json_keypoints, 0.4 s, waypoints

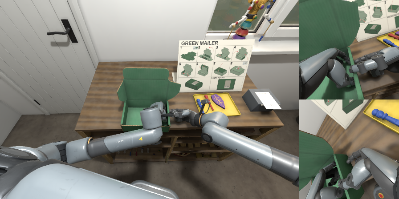R 493 6 825, -15 96 -22, 71 -5 -70, 41, tips 23 5 123, 27 81 126, 6 44 75, -13 40 67. L 487 38 809, 13 -34 -93, -92 -39 2, 27, tips 16 -18 123, 26 -79 125, 6 -44 68, -13 -41 60. Base. Head 15 52. Camera 120 18 1405, 60 16 -79, 26 -97 0
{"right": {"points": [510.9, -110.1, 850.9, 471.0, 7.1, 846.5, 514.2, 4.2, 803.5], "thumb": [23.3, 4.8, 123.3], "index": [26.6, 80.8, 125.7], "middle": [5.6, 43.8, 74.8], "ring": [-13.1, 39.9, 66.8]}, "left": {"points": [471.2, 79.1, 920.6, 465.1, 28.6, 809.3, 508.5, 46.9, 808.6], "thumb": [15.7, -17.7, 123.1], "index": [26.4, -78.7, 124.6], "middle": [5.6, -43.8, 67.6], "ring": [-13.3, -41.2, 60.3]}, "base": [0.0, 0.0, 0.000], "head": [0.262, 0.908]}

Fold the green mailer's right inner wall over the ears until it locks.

{"right": {"points": [507.6, -103.9, 843.3, 481.5, 11.8, 822.8, 495.7, 10.8, 808.7], "thumb": [22.4, 51.8, 112.8], "index": [23.6, 38.8, 110.3], "middle": [5.6, 43.8, 71.3], "ring": [-13.1, 40.1, 63.3]}, "left": {"points": [472.6, 75.9, 919.5, 462.8, 23.3, 808.9, 511.9, 43.2, 807.7], "thumb": [16.8, -12.3, 123.3], "index": [26.4, -80.7, 124.5], "middle": [5.6, -43.8, 71.3], "ring": [-13.3, -40.8, 63.6]}}
